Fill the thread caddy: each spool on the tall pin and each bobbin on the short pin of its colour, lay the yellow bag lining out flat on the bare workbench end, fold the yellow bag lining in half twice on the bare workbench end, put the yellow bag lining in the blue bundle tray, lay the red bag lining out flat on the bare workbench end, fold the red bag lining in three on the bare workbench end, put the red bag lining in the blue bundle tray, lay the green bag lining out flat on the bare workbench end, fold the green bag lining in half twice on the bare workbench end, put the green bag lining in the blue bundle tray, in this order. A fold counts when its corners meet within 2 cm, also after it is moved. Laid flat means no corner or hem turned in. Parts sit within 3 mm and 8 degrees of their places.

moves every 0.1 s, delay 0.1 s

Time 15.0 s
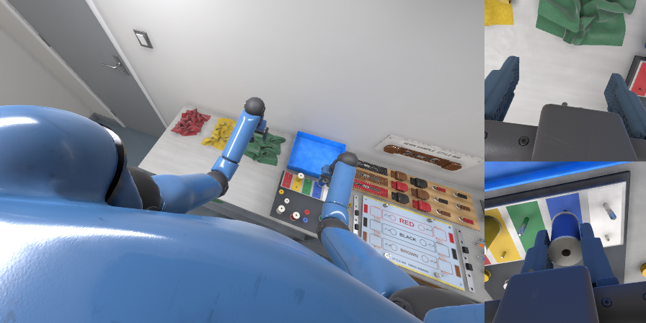C562 R610714332501600500593499463033e573644262 L516671379507598518593500463094e475643304

R500521500
R500518500
R500510500
hold
hold
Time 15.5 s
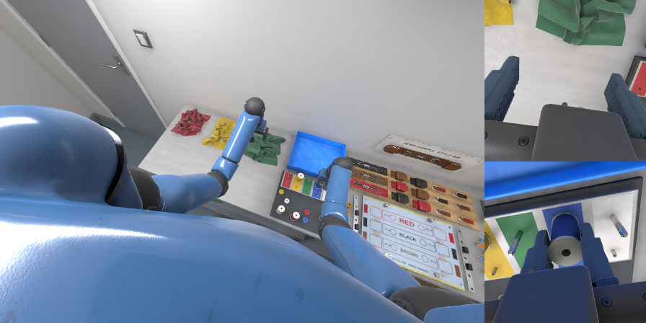C562 R610721332501600500593499463033e573644263 L516671379507598518593500463094e475643304

R500500499500500500510
hold
hold
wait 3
R499498500 L500499500
R499489500
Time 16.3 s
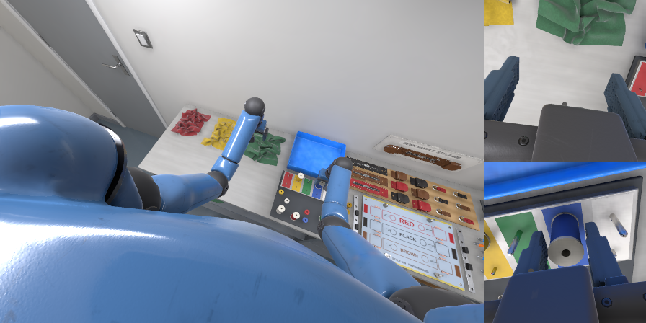C562 R610721332501600500593499463043e573644263 L516671379507598518593500463094e475643304

R500479500
R500469497
R499465491500500500504
R498474476
R498486462500500501507
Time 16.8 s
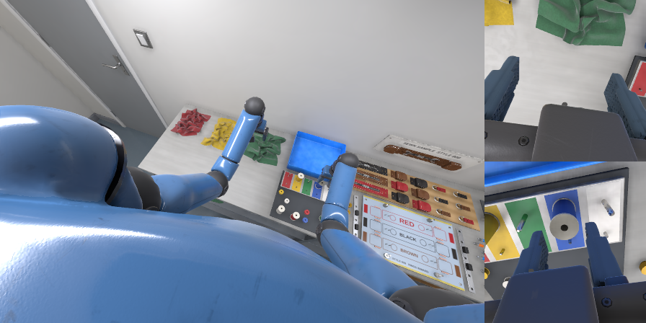C562 R610707329501600500593499463043e570647257 L516671379507598518593500463094e475643304

R497495454
R497499451500500500505
R497501451
R497502452
R497508456499500500500
